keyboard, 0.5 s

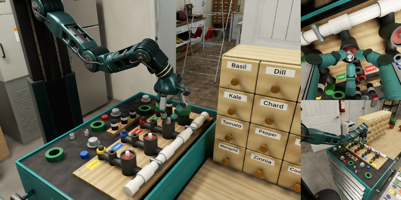R 47 419 754, -2 100 -5, -100 -3 -8, 21, tips 0 -19 152, 15 9 152, -17 10 152. Base. Camera 504, -2 42 91, 100 4 0

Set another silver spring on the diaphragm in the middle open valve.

> a86 r36 w13 i1 e6 z11 thumb 0 1 1 middle 1 -1 1
